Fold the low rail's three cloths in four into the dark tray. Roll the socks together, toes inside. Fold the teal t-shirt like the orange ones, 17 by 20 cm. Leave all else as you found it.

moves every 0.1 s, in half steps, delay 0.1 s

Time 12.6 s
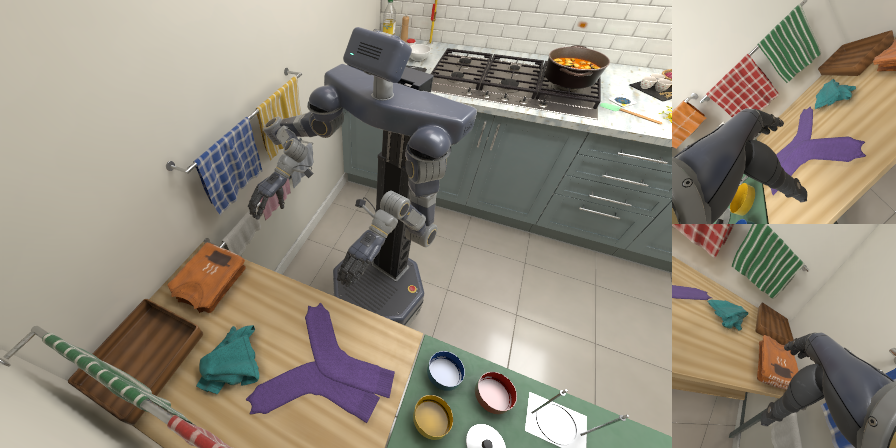C549 R425721466477594476434466432096t515488623i521606624m504606625r487607622l472604602e424703565 L496721397477594475566534567096t515512623i521394624m504394625r487393622l472396602e563745451

B491507422
B491507419
B491508418
B491508418
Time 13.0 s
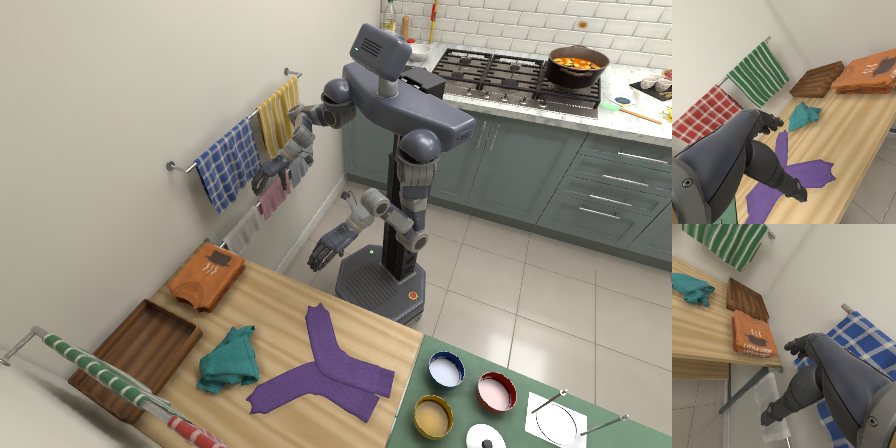C549 R423721495471594482420466451096t515488623i521606624m504606625r487607622l472604602e447703590 L475721410471594482580534549096t515512623i521394624m504394625r487393622l472396602e554745446

B491508417
B491508417
B491508418
B491508419
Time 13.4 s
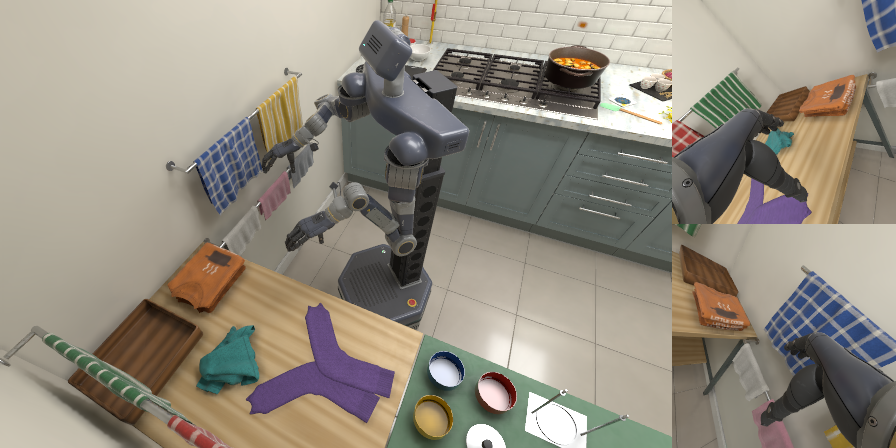C549 R429721524468594490410466473096t515488623i521606624m504606625r487607622l472604602e476703610 L458721428468594490590534527096t515512623i521394624m504394625r487393622l472396602e543745443

B491508420
B492507422
B492507424
B492507427
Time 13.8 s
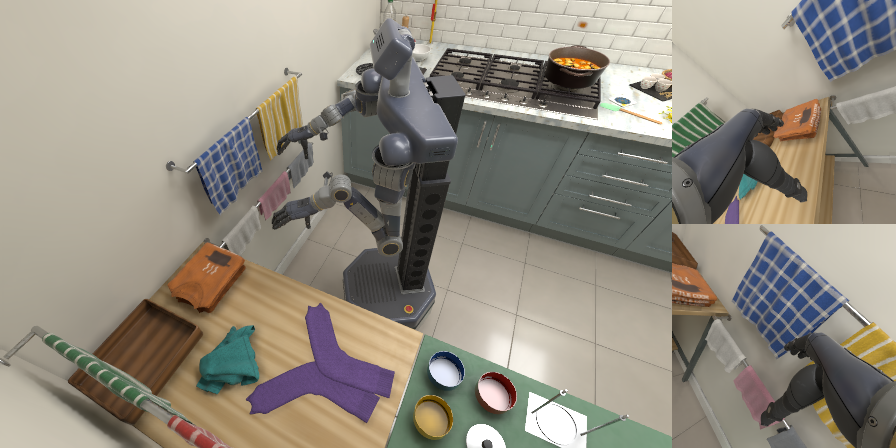C549 R442721549466594498406466496096t515488623i521606624m504606625r487607622l472604602e509703621 L446721449466594498594534504096t515512623i521394624m504394625r487393622l472396602e532745443

B492507431
B493506434
B493506438
B494505442
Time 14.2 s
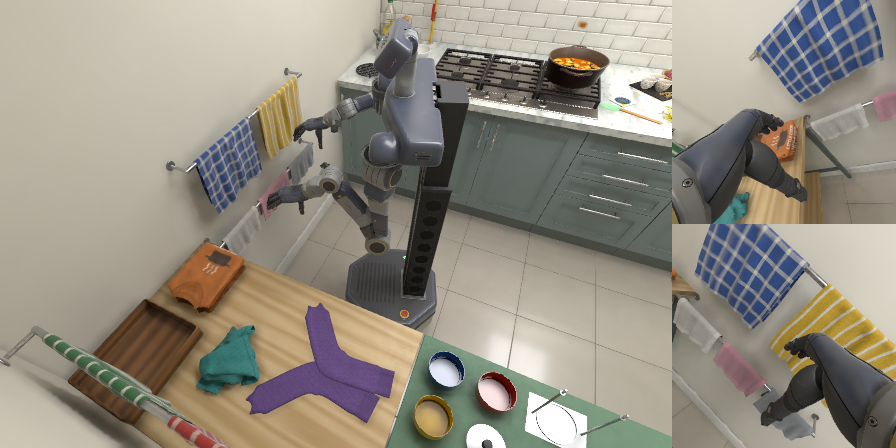C549 R457721568467594505407466516096t515488623i521606624m504606625r487607622l472604602e539703623 L440721469466594505593534484096t515512623i521394624m504394625r487393622l472396602e523745445

B494505447
B495504452
B495504457
B496504462
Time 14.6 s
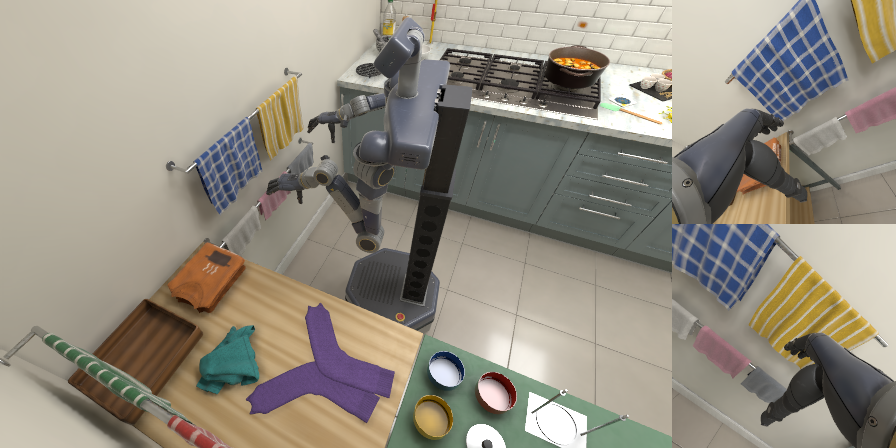C549 R471721579468594511411466531096t515488623i521606624m504606625r487607622l472604602e561703621 L439721485468594511589534469096t515512623i521394624m504394625r487393622l472396602e516745448

B496503468
B497502474
B498502480
B499501486
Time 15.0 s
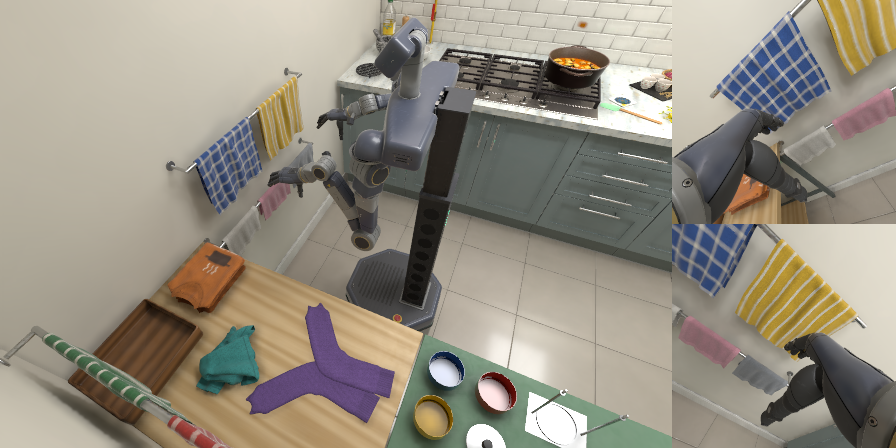C549 R480721585469594514414466539096t515488623i521606624m504606625r487607622l472604602e575703618 L439721494469594514586534461096t515512623i521394624m504394625r487393622l472396602e512745450

B499500492
hold
hold
hold
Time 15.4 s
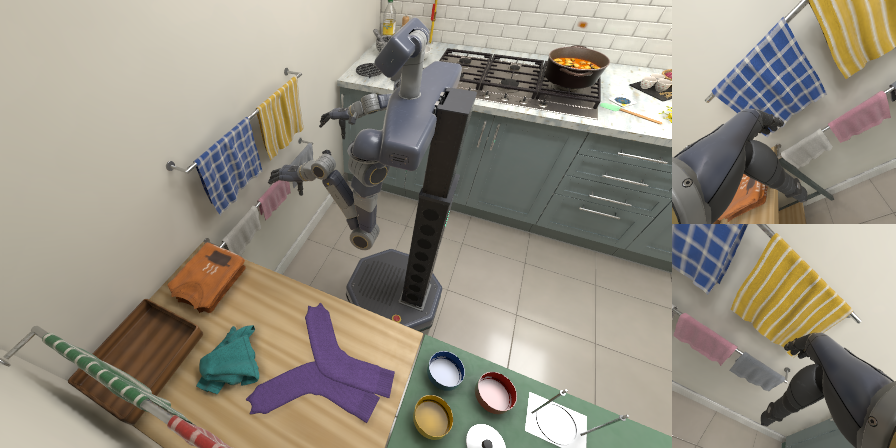C549 R482721586469594514415466541096t515488623i521606624m504606625r487607622l472604602e579703617 L439721496469594514585534459096t515512623i521394624m504394625r487393622l472396602e511745451

hold
R500502498 L500502498
R500510498e500512500 L502510499e500512500
R502524499e500526500 L502524499e495526497
R502536499e500538500 L500538498e500538500
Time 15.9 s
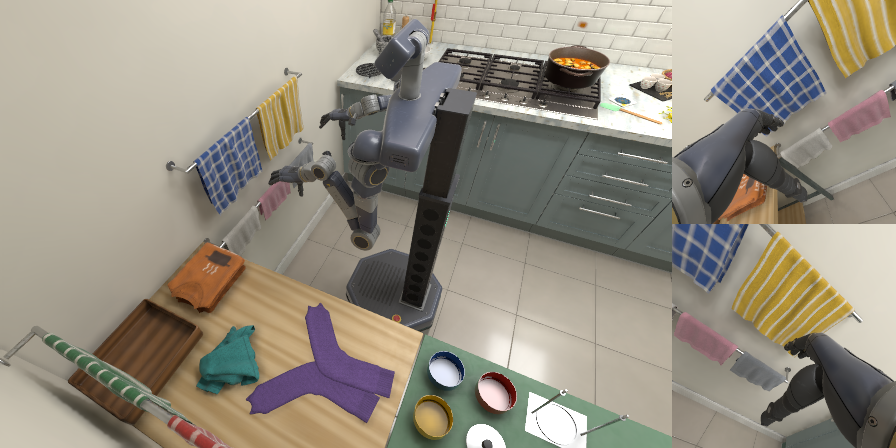C549 R482723586469594514415466540096t515488623i521606624m504606625r487607622l472604602e579704617 L439723496469594514585534459096t515512623i521394624m504394625r487393622l472396602e512746451

R500546498e503544497 L500548498e516542510
R500550498e505546497 L502550499e523542514
R502544499e502542499 L502544499e509540504
R502540499e500540500 L502540499e502540500
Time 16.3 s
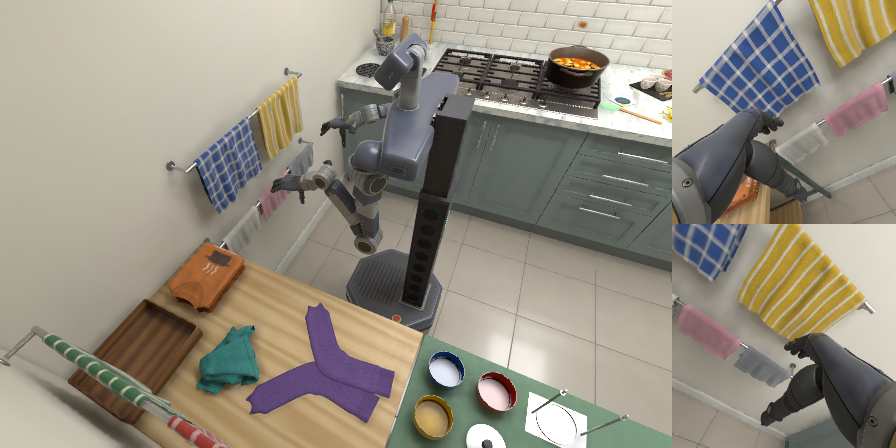C549 R482734586469594514415466540096t515488623i521606624m504606625r487607622l472604602e580714616 L439734496469594514585534459096t515512623i521394624m504394625r487393622l472396602e515755453

R500538498e500540500 L500538498e498540500
R500536498e498540501 L500538498e495540497
R502536499e498540501 L500538498e493540496
R502538499e500540502 L502538499e497540497
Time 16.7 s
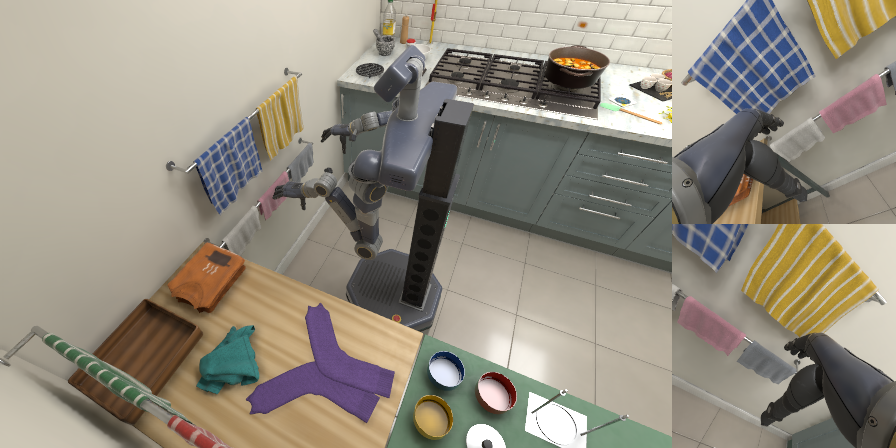C549 R482742586469594514415466541096t515488623i521606624m504606625r487607622l472604602e580723616 L439742496469594514585534459096t515512623i521394624m504394625r487393622l472396602e515764453

R500540498e500540500 L502538499e500540500
R500534498e497536503 L501534496e489538495
R502522499e492530506 L502524499e470534482
Le475518485
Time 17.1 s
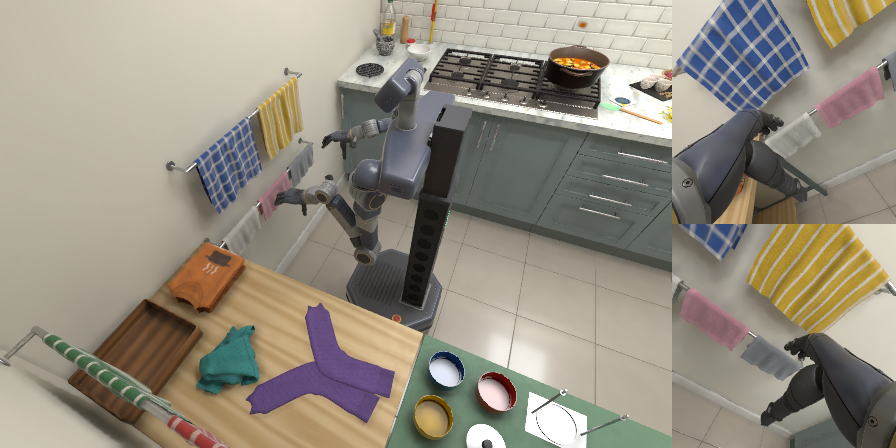C549 R482751586469594514415466541096t515488623i521606624m504606625r487607622l472604602e580732616 L439750496469594514585534459096t515512623i521394624m504394625r487393622l472396602e514773452

R501500496 L500500498
hold
hold
hold
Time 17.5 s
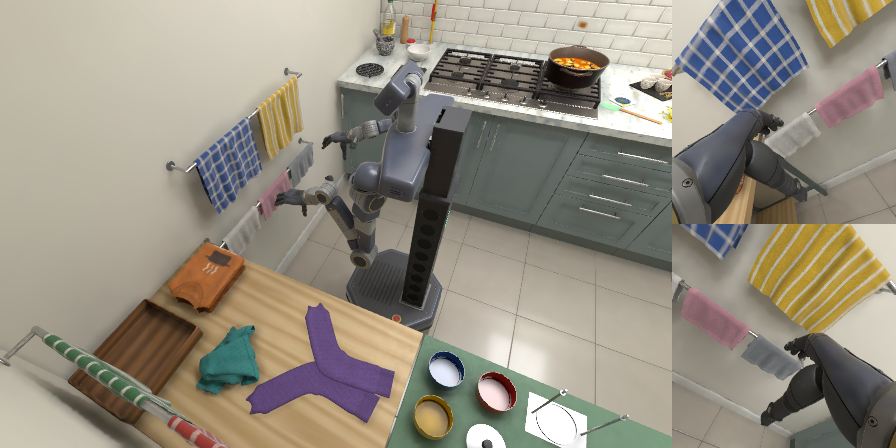C549 R482751586469594514415466540096t515488623i521606624m504606625r487607622l472604602e579733617 L439751496469594514585534459096t515512623i521394624m504394625r487393622l472396602e511775450

hold
Le506500510
hold
Le507500512
hold
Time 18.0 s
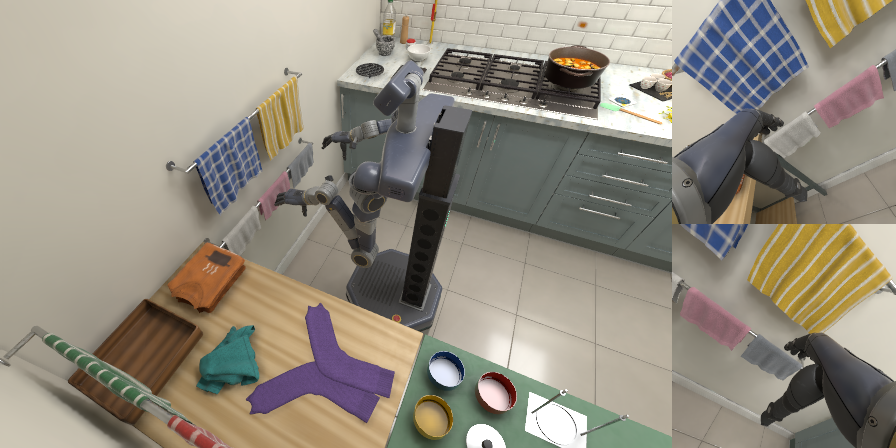C549 R482751586469594514415466540096t515488623i521606624m504606625r487607622l472604602e579733617 L439751496469594514585534459096t515512623i521394624m504394625r487393622l472396602e511775452

Le505502512
hold
Le504500509
hold
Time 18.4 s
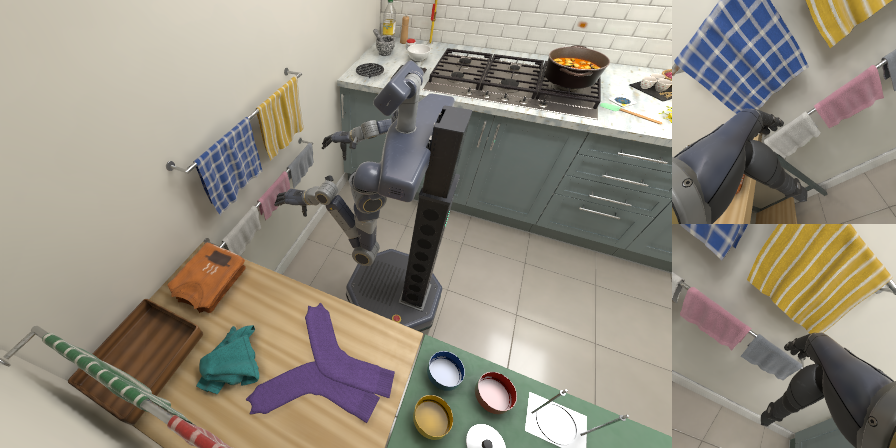C549 R482751586469594514415466541096t515488623i521606624m504606625r487607622l472604602e579734617 L439751496469594514585534459096t515512623i521394624m504394625r487393622l472396602e513776454

hold
Le504500509
Rt500501501i500499501m500498500r500498500l500499501 Lt500499500i500501500m500502500r500502500l500501501
R484508498502500509500t500510501i500490501m500490500r500490500l500493504 L493510513504502507500t500490501i500510501m500510500r500510500l500507504
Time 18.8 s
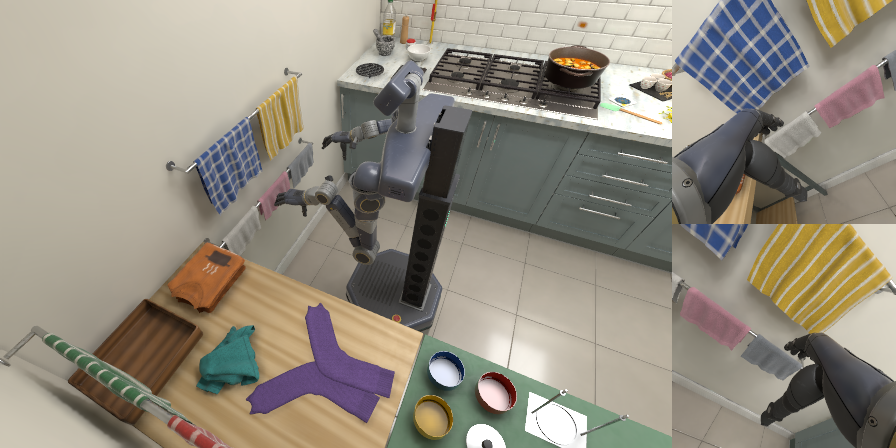C549 R482751586469594514415466540096t515488623i521606624m504606625r487607622l472604602e579733617 L439751496469594514585534460096t515512623i521394624m504394625r487393622l472396602e513776456

R460522494507498520500t500512501i500487501m500488500r500488500l500492504 L476522529512502518500t500488501i500513501m500512500r500512500l500508504
R449530491510496525500t500515501i500487500m500488500r500488500l501492504 L471530540517504523500t500485501i500513501m500512500r500512500l501508504
R445532490510496527500t500513500i500488500m500488500r500488500l501492503 L471532542516504525500t500487500i500512500m500512500r500512500l501508503e567490480
R444532492507496529500t500512500i500488500m500488500r500488500l500492503 L468532544516504525500t500488500i500511500m500512500r500512500l500508503e551490480
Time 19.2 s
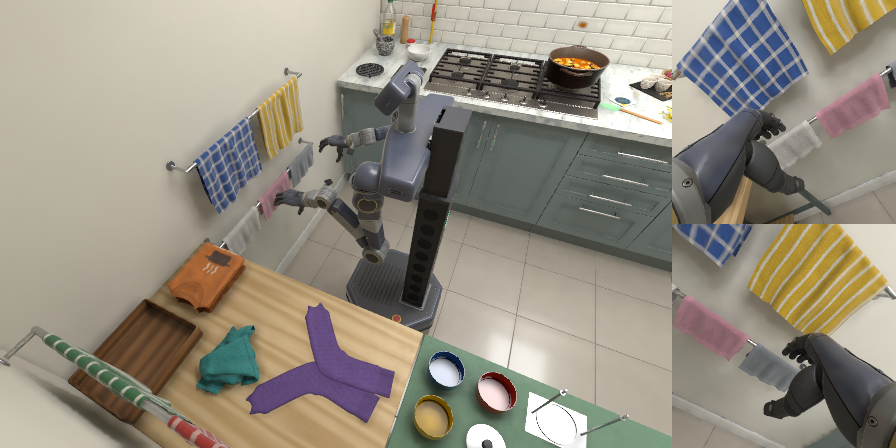C549 R474755586458589518419454538077t515501624i521592625m504594625r488594622l472596606e579740613 L434755502460589521580545461078t515499624i521408626m504406625r488406622l472404606e525775454

R444530492507496529500t500505500i500495500m500489500r500490500l500491502 L468532544518506525500t500499500i500499500m500503500r500506500l500507502
R446530492510496527500t500505500i500495500m500495500r500495500l500493501 L469532542518506525500t500488500i500504500m500503500r500505500l500508501
R446532492510496527500t500502500i500499500m500501500r500497500l500494500 L469532542518504525500t500496500m500505500r500504500l500505500
R446532492509496529500t500512499i500493500m500499500e490550450 L470532544517504523500i500503500m500505500l500503500
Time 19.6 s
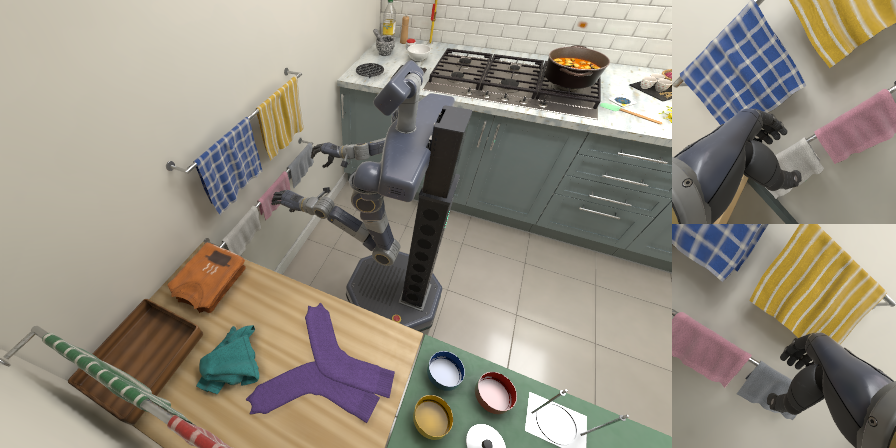C549 R461762584440577521430436532055t515511624i521582625m504581625r488581622l473585610e578752604 L426762512446577534568564464060t515489625i521415626m504415625r488416622l473414610e533773451

R444532492509496529500t500502500i500499500m500498500e485548447 L470532544517504523500t500497500i500502500m500502500l500501500
R444530494509496529500t500499500e478548441 L468532544518504525500t501484497i500508499m500503499l500501500
R446530494510498527500e471542445 L467532541518504525500t500499500i500501500m500501500
R446532492510498527500 L467532541516504525500t500506500i500499500
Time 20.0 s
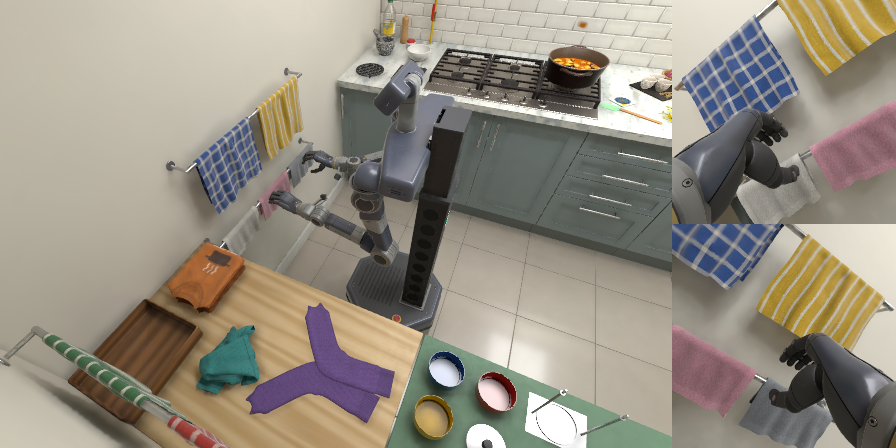C549 R448769583424561524444421525048t515516624i521579625m504580625r488580622l472582609e575762592 L419769523434561544554579472044t515480624i521421625m504420625r488420622l472418610e530774451

R444532492510496527500 L468530544516504525500
R444534492510496527500 L468532544517506523500
R446532494509496529500 L468532544517506523500
R462518494507496522500 L478522529512502518500
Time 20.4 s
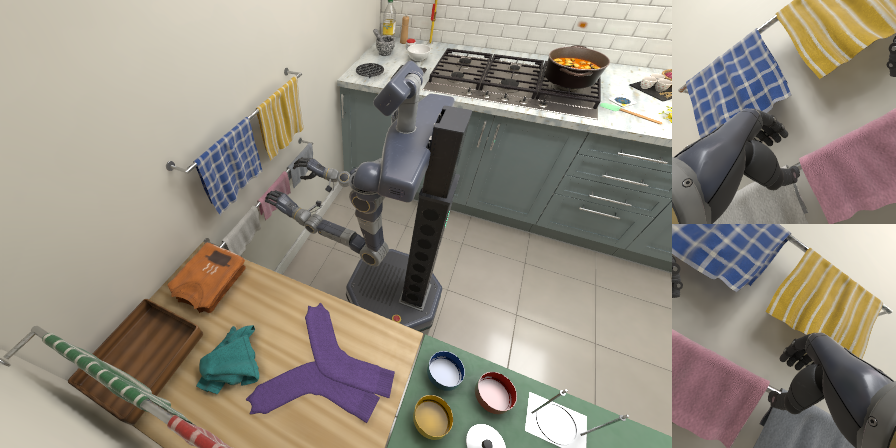C549 R434776581413543526461410518050t515514624i521579625m504580625r488580622l472582609e563767587 L411776533427542553538590481050t515485624i521420625m504420625r488420622l472418609e519775454

R487504495
hold
hold
hold
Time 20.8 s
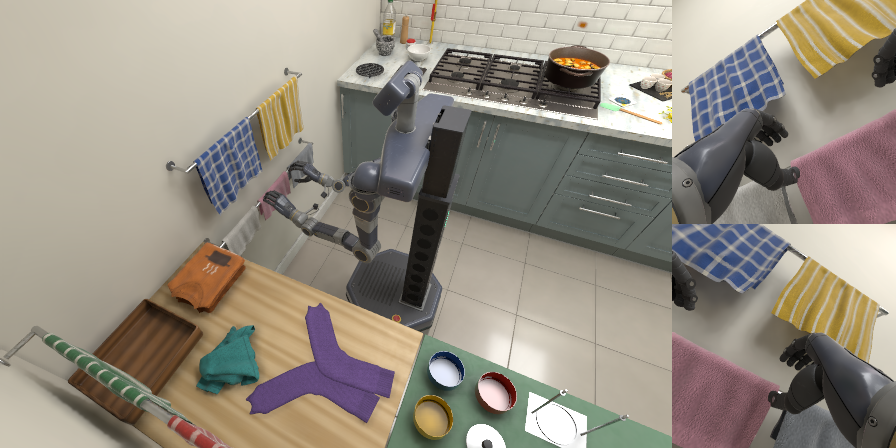C549 R429778581409534525469406515050t515514624i521579625m504580625r488580622l472582609e555766589 L408778537424533556531594485050t515485624i521420625m504420625r488420622l472418609e514776457

hold
R500500500 L500500500
R500500502 L500500500
hold
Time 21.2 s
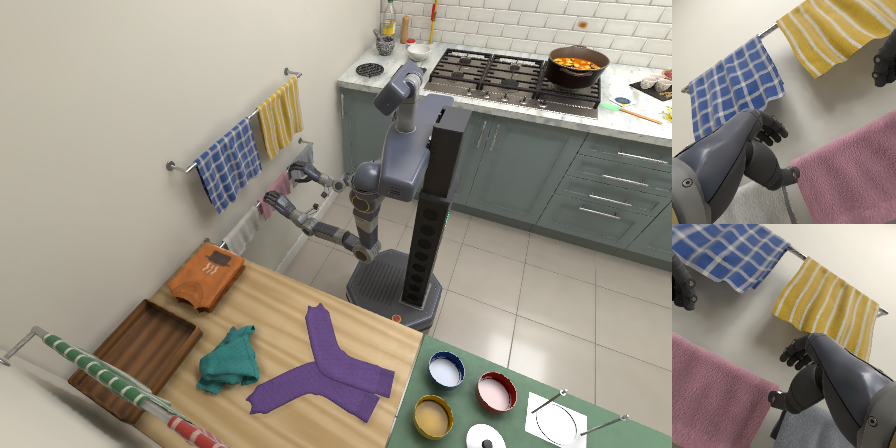C549 R429779581409534525469406515050t515514624i521579625m504580625r488580622l472582609e555766589 L408779537424534556531594485050t515485624i521420625m504420625r488420622l472418609e514776457

hold
R493508504504500507500t500501500i500498500m500498500r500498500l500499500 L493508504504502507500t500498500i500502500m500502500r500502500
R483518508509500515500t500504500m500499500r500496500l500496500 L483518508507502514500t500496500m500501500r500505500l500504500
R480522507508500517500t501515498i500492499m500496499 L479522511508500517500t501485498i500508499m500504499r500504500
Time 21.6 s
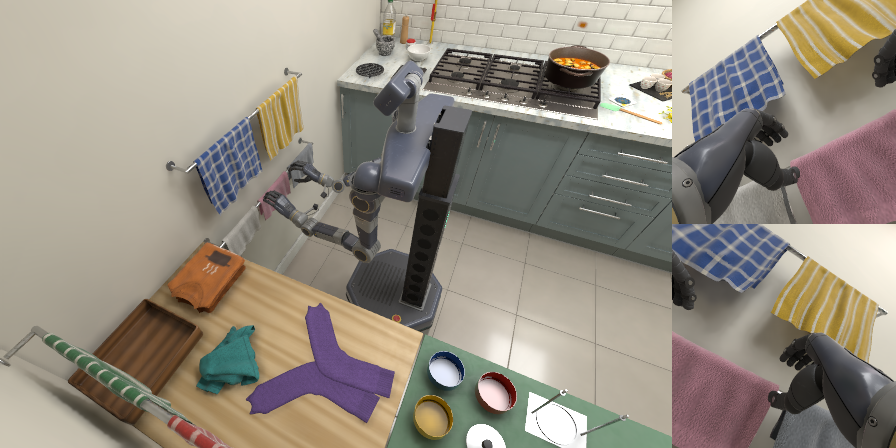C549 R428779581409531526471405514049t515515624i521579625m504579625r488580622l472581609e553766589 L407779537424531557529595486050t515485624i521421625m504421625r488420622l472418609e512776458

R480522507508500518500t500503500i500498500m500499500 L479520511510500519500t500497500i500502500m500501500
R480520507510500519500t501514498i500492499m500494499 L479520509508500518500t500487498i500508499m500505499
R482518508510500517500t499495501i500501501m500499501 L482520508506500516500t499506501i500499500m500501500
R484512506i500502500m500499500 L482512508506500510500t499506501
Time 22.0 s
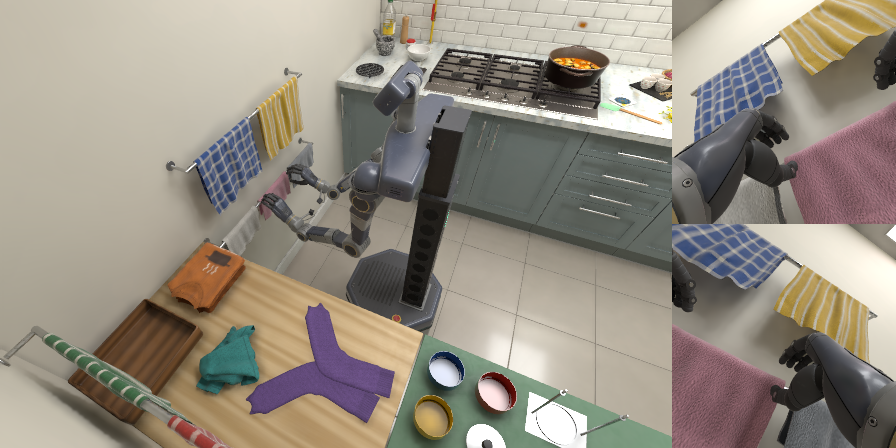C549 R423784583405517527485401507035t516524624i521573625m504576625r488576622l472578609e539764588 L402784540421517559515599492036t516476623i521427625m504424625r488424622l472422609e502774465

R483502508501500502500 L483504508
R485500509 L486500507
R485502509 L486500507
R483502508 L483500508
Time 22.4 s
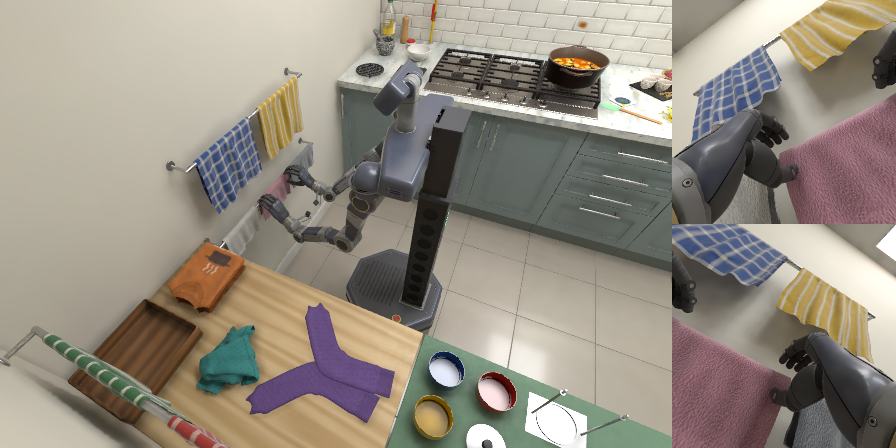C549 R419786585404512527489401505041t514519624i521575625m504575625r488576622l472578609e532762585 L398786542420512559511599495041t515481624i521425625m504425625r488424622l472422609e495772469

R483500508 L483502508
R483500508 L483500508
R486500507 L486500507
R493500502 L493500504
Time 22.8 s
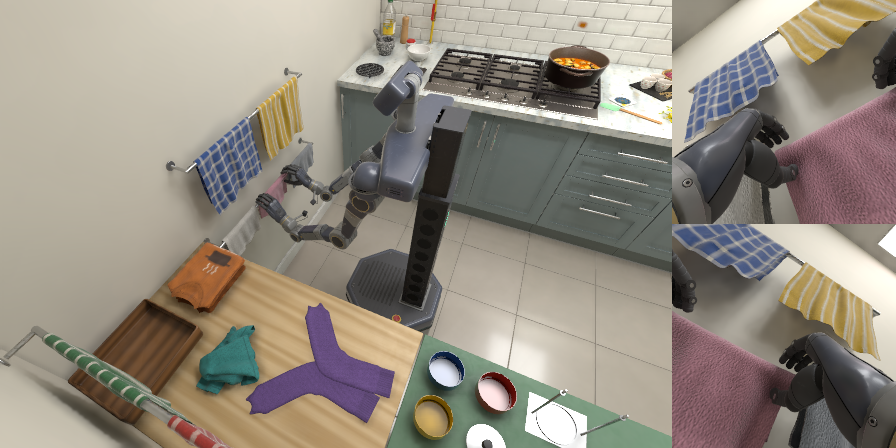C549 R415786587405512527489401505041t514519624i521575625m504575625r488576622l472578609e526760584 L394786544420512559511599495042t515481624i521425625m504425625r488424622l472422609e490770472

hold
R502498500
hold
L500498498
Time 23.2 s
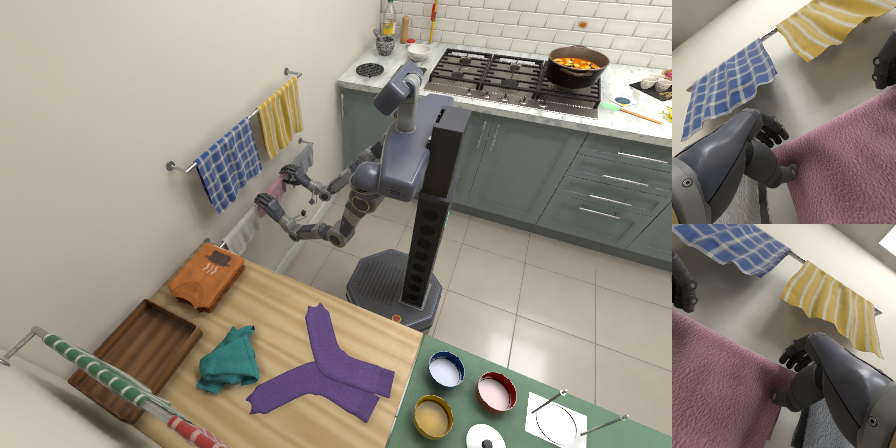C549 R414786588405512527489401505041t514519624i521575625m504575625r488576622l472578609e525760583 L393786544420512559511599495042t515481624i521425625m504425625r488424622l472422609e488769473

hold
R502496499
L502496499
hold
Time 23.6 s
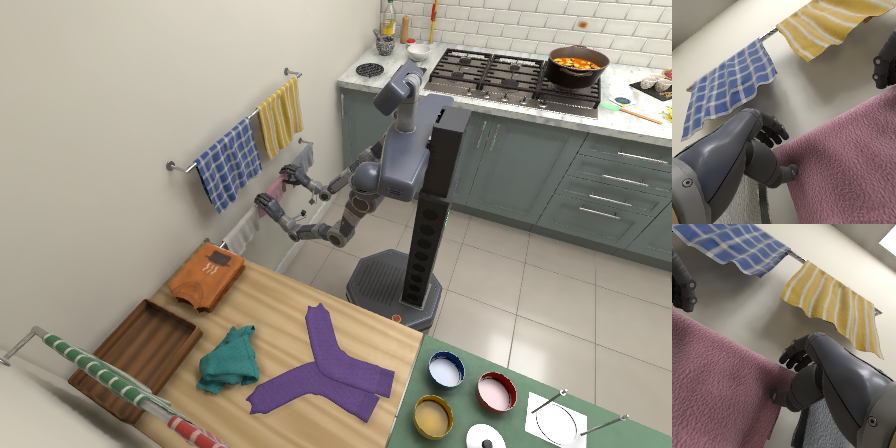C549 R414786588405512527489401505041t514519624i521575625m504575625r488576622l472578609e525760583 L392786544420512559511599495042t515481624i521425625m504425625r488424622l472422609e488769473

R502498499
hold
hold
hold
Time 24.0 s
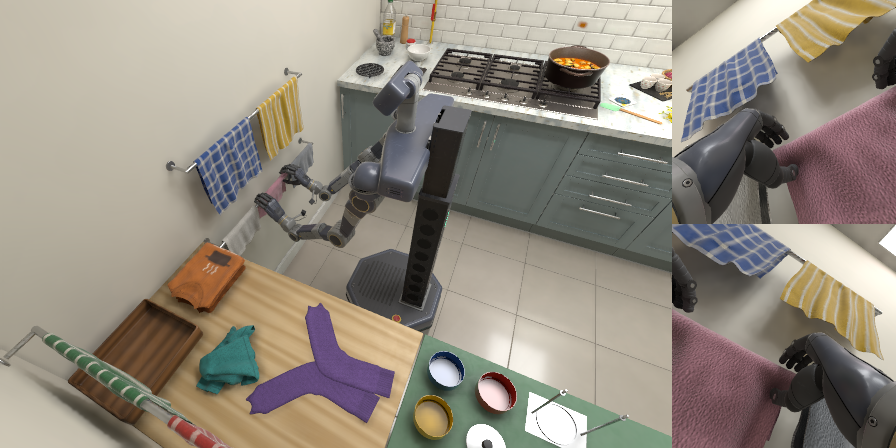C549 R414786588405512527489401505041t514519624i521575625m504575625r488576622l472578609e525760583 L393786544420512559511599495042t515481624i521425625m504425625r488424622l472422609e489769473

hold
hold
hold
hold
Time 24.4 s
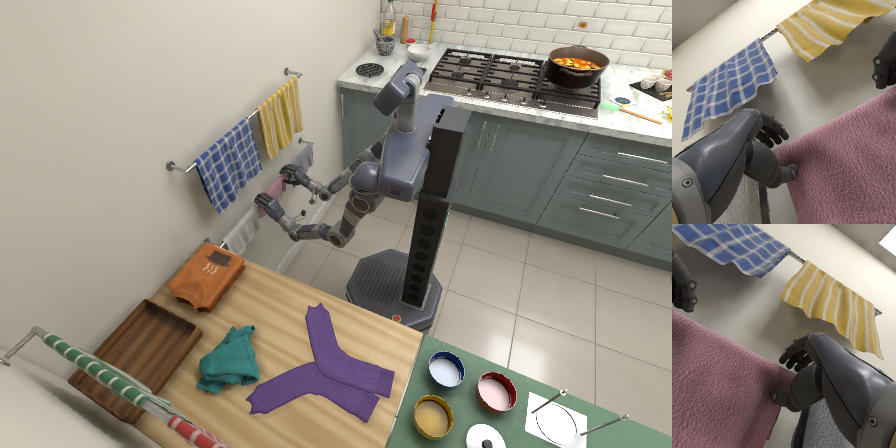C549 R414786588405512527489401505041t514519624i521575625m504575625r488576622l472578609e525760583 L393786544420512559511599495042t515481624i521425625m504425625r488424622l472422609e489769473

hold
Rt501506500i500496500m500496500r500495500l500496500 Lt500495500i500504500m500504500r500505500l500504500
hold
Ri500496500m500496500r500495500l500496500 Lt500495500i500504500m500504500r500505500l500504500
Rt500504500i500496500m500496500r500495500l500495500 Lt500496500i500504500m500504500r500505500l500504500
Rt500504500i500496500m500496500r500495500l500495500 Lt500496500i500504500m500504500r500505500l500505500
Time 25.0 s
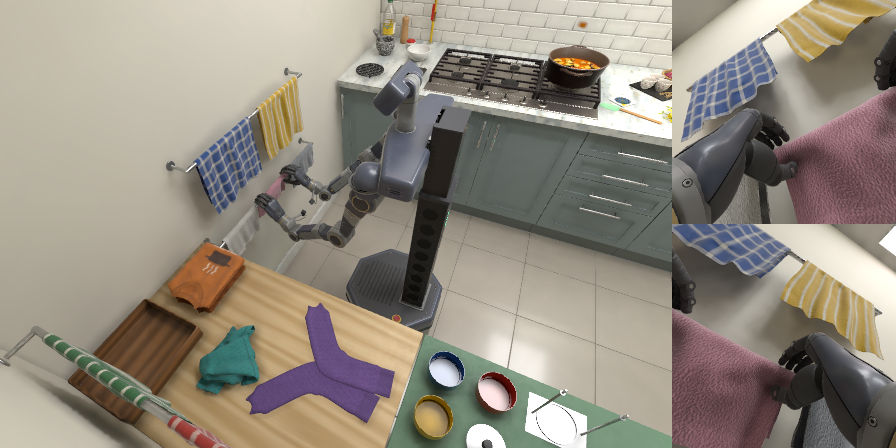C549 R414786588405512527489401505032t515524624i521571625m504571625r488571622l472574609e525760583 L393786544420512559511599495033t515477624i521429625m504429625r488429622l472426609e489769473

Rt500504500i500496500m500496500r500495500l500495500 Lt500496500i500504500m500504500r500505500l500505500
Rt500505500i500496500m500496500r500495500l500495500 Lt500495500i500504501m500504501r500505500l500505500
Rt500505499i500496500m500496500r500495500l500494500 Lt500495500i500504501m500504501r500505500l500505500
Rt500506499i500496500m500496500r500495500l501494500 Lt500495500i500505500m500505500r500505500l500506500
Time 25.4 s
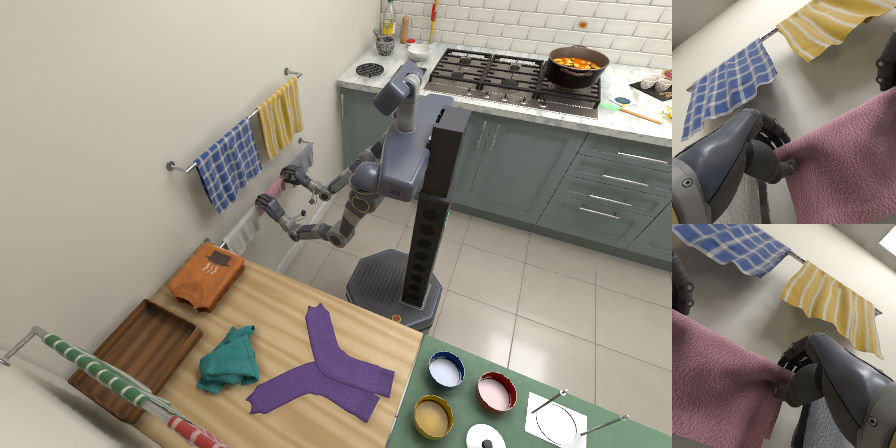C549 R414786588405512527489401505023t515527625i521566625m504566625r488565622l472567609e525760583 L393786544420512559511599495025t515473625i521434625m504433625r488435622l472432610e489769473

Ri500496500m500495500r500494500l501494500 Lt500494499i500507499m500506499r500505500l500506500
Rt500501500i500495500m500495500r500493499l500494500 Lt500497499i500508499m500506499r500505500l500506500
Ri500495500m500494500r500492499l500494500 Lm500506499r500506500l501506500
Ri500494499m500493499r500497499l500494500 Li500503499m500506499r500506500l501506500
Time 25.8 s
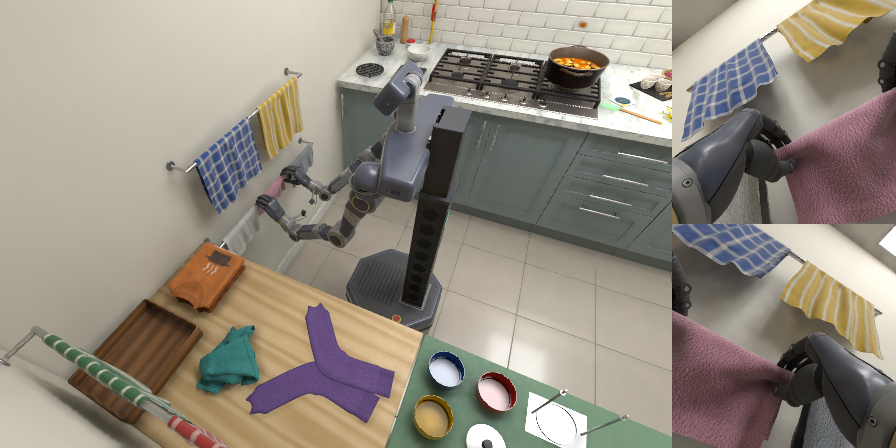C549 R414786588405512527489401505021t515527625i521563626m504563626r487561623l473560609e525760583 L393786544420512559511599495021t515473625i521438626m504438626r488441622l472439610e489769473

Ri500493499m500493499l500494500 Lt500496499m500506499r500501499l500506500
Ri500493499m500497498l500494500 Li500501499m500507499l500506500
Rt500505499i500497499m500497498r501497499l500500499 Lt501491499i500505499m500503499r500503499l500500499
Rt500512498i499495498m500495498 Lt501487497i500507498r500502499
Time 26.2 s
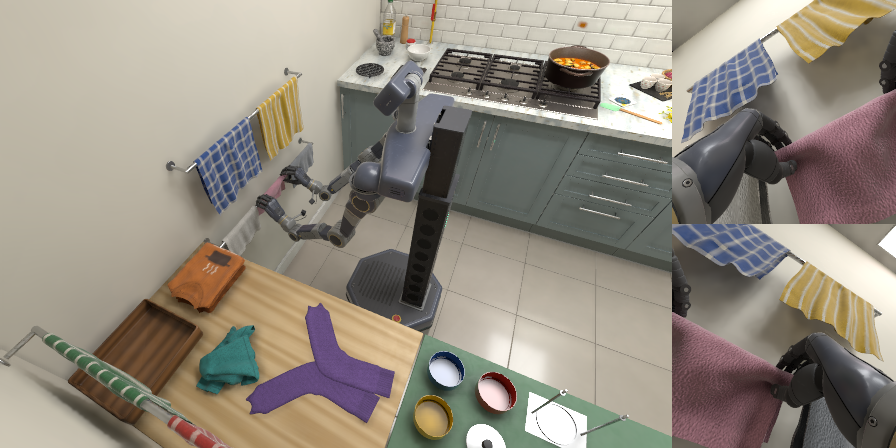C549 R414785588405511527489401505020t515525625i521560626m504560627r487560623l472553610e525760583 L393786544420512559511599495021t514475625i521439626m504440627r487443622l472447610e489769473

Rt501514497i499494498m500494498 Lm500504497
Rl500499500 Lt501486497i499508498r501502499
Rl501500500 Lt501486497m500506498
Lt501485497i499509498
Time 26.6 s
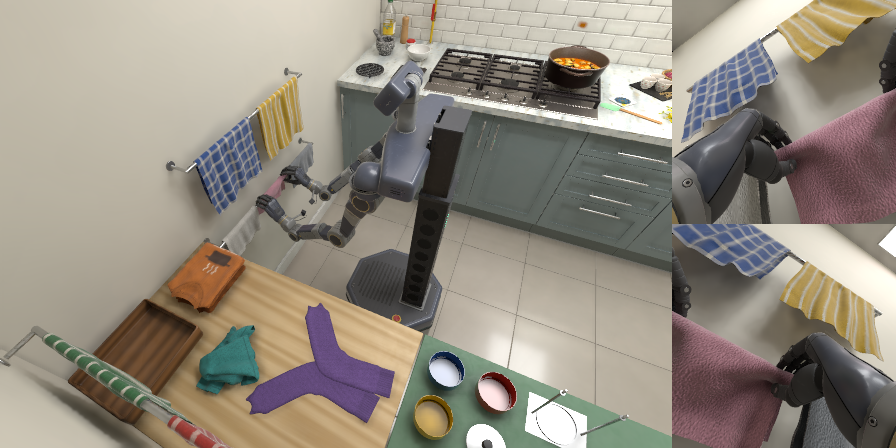C549 R414786588405512527489401505019t515526625i521561626m503561627r488560623l472555609e525760583 L393786544420512559511599495019t515473625i521439626m504439626r487443622l473445609e489769473

Rl500499500 Lt502484496i500510497r500502499
Rl500499500 Lt502482495i500511497m501507497
Lt502481495i499512496m501508497
hold
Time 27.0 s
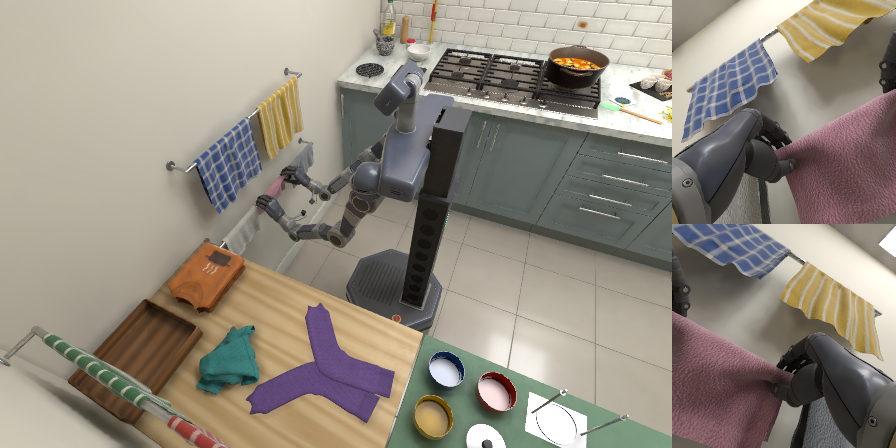C549 R414786588405512527489401505019t515526625i521561626m503561627r488560623l472555609e525760583 L393786544420512559511599495019t515473625i522440626m504439627r487443622l472445609e489769473

hold
hold
hold
hold
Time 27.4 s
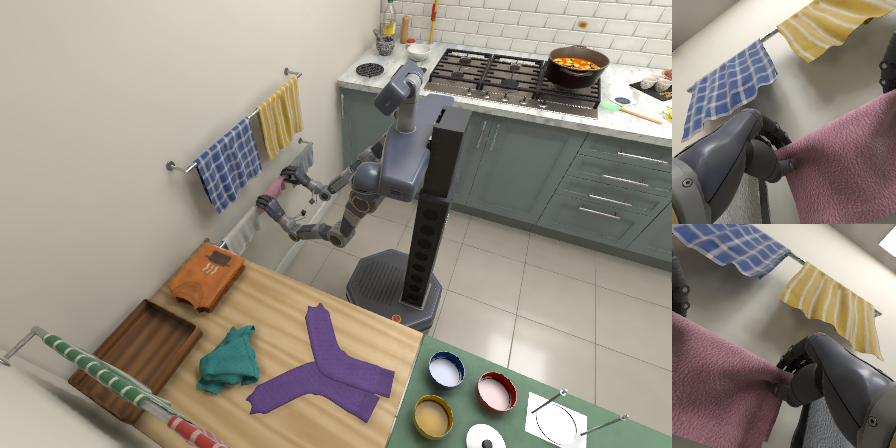C549 R414786588405512527489401505019t515526625i521561626m503561627r488560623l473555609e525760583 L393786544420512559511599495018t515473625i521440626m504440627r487443622l472445609e489769473

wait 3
R502502499
R504502499 L502502499
R505502497 L505502497
R507502498 Lt502481495
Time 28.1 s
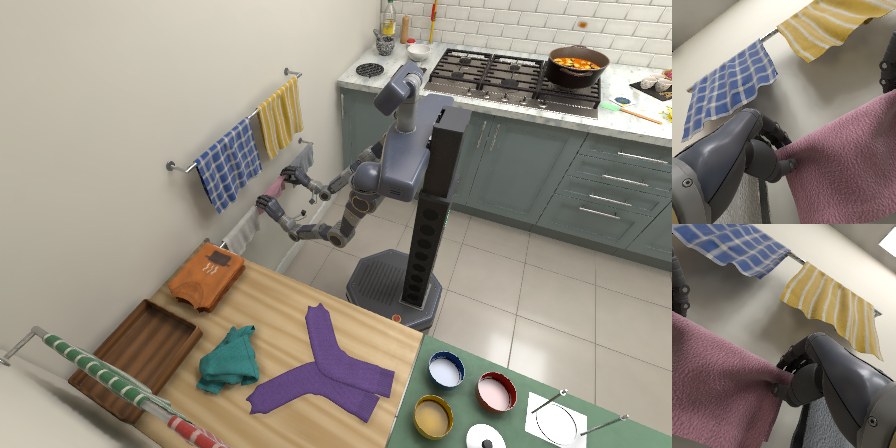C549 R414786588405512527489401505019t515526625i521561626m503561627r488560623l473555609e525760583 L393786544420512559511599495018t515473625i521440626m504439627r487443622l472445609e489769473

R507502496 L507502498
R507502496r500496498
R507502496 L507502496
R510502494 L509500496
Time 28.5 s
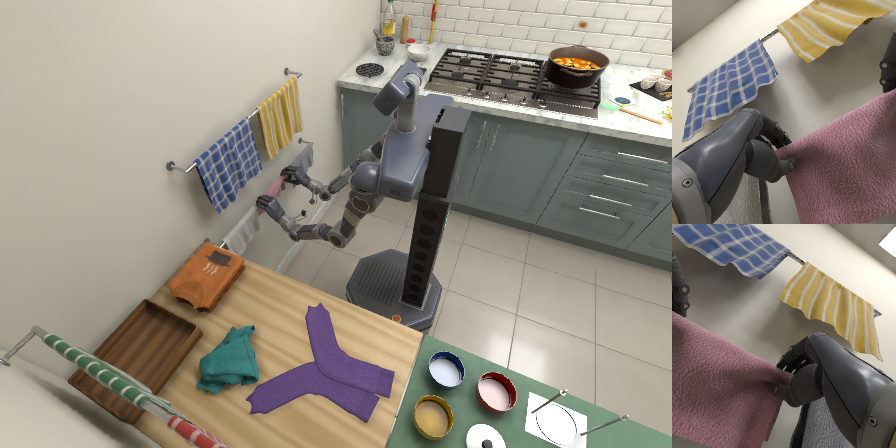C549 R414786588405512527489401505019t515527625i521561626m503561627r487561623l473555609e526760584 L393786544420512559511599495018t515472625i521439626m504439627r487443622l472445609e489770473

Rr500497499 L509502496
R507502496t501513497i500492498
R507504496t501514496i500492497m501492497 L505502497
R505504497t501515496i500492497r501496498 L502502499t501487496i500509497m500506497r500501500
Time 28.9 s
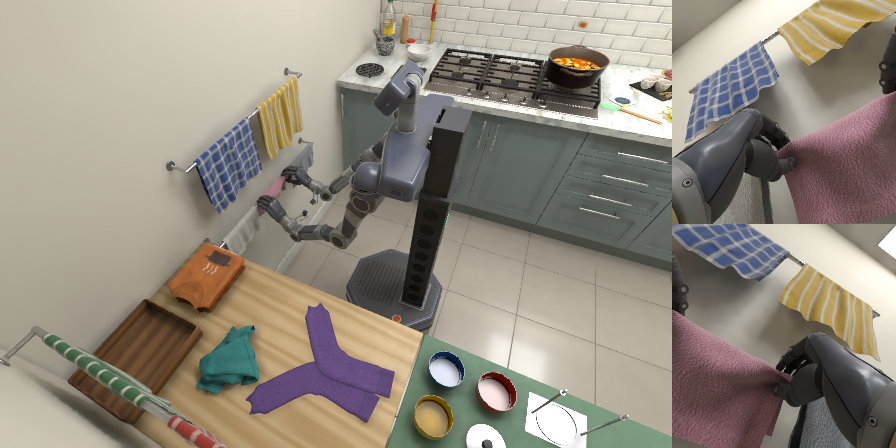C549 R416785587405512527489401505017t515528625i521559626m503561627r487561623l473554609e527760584 L395786543420512559511599495014t515470625i521442626m504440626r487444621l472445609e491770472

R502504499t501515496m501491497 Lt500492498i500505499m500505498
R500504500t500513497i499493498 L498500501t500494498i500504499
R500504500t500512497r500499500 Lt500493498i500505499m500505499r500501500
R500504500 L500502500t500491497i500505498m500505498
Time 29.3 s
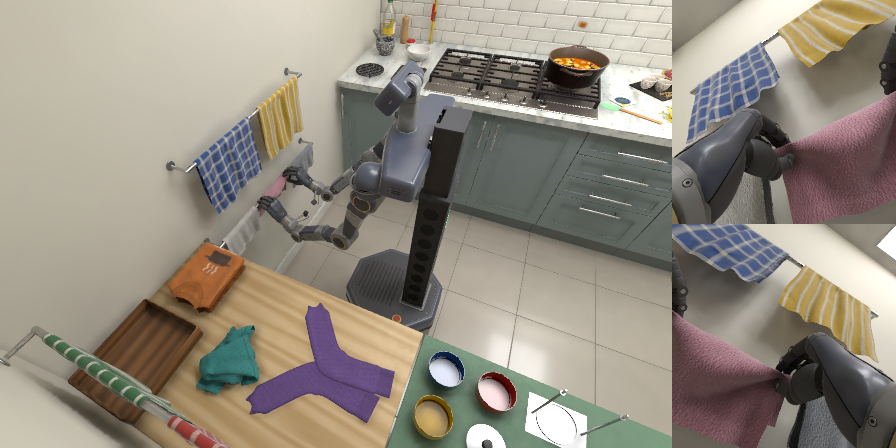C549 R417785586404511527489401505009t516535624i521557625m504561627r488558621l473554609e528761584 L396786543420512559511599495007t516465624i521445625m504442626r487444621l472445609e492771471

R500504500t501512496i500492497m500491496 Lt500490497i500506498
R502502500r500499500 L500502500t500489497i499506498m500506498r500501500
Ri500493498m500491497 Lt501489497i499507498
R500502502r500499500 L502500499r500501500
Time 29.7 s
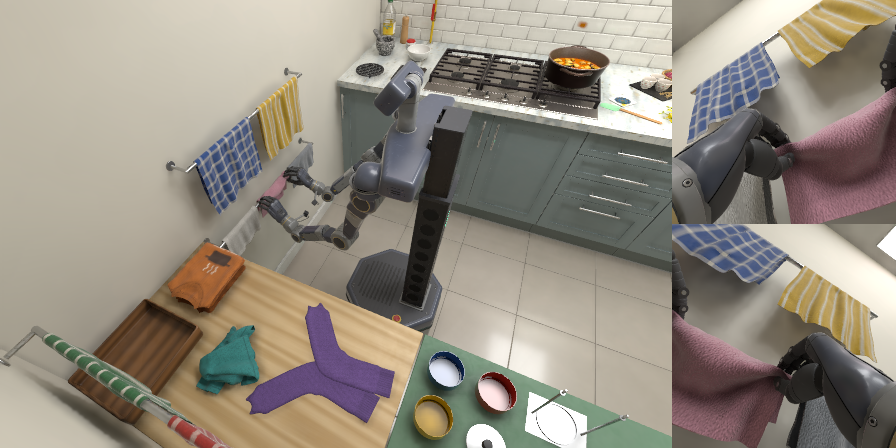C549 R418786586404512527489401505004t516537623i521556625m504558626r488558621l473554609e529761584 L396786543420512559511599495005t516463623i521445625m504442626r487445621l472445609e492771471

R500502500r500498499 Lt501489496i500508497r500501499
R502504500t500510497 L502502499t501488496m500506498
R502504500i499493498 Li500508497
R502502500 L502502499
